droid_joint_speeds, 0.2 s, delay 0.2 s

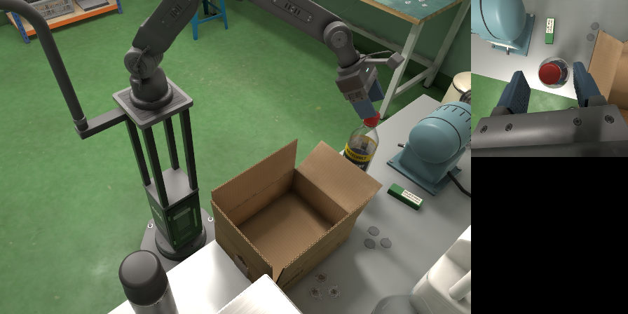R joints -37 34 80 -19 30 -151, 546 310 1072, 58 23 -78, 37 -93 0, 61. Camera 867 -368 1621, -52 43 -74, 63 78 0

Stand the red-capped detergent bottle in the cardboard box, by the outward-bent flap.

[0.01, 0.16, -0.05, -0.07, -0.11, 0.07, 0.35]
